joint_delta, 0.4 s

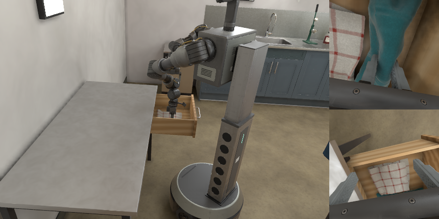R joints 87 16 -118 79 -62 3 25, 564 -168 876, 0 0 -100, -77 -64 0, 110. L joints 62 -3 -125 78 -61 -15 35, 343 71 689, -12 15 -98, -63 76 19, 25. Torso joints 816. Base. Camera -620 1289 1631, 57 -67 -48, -74 -67 5

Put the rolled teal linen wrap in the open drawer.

R501499500498499502499500 L470518508486501479474490 T498 B500500500
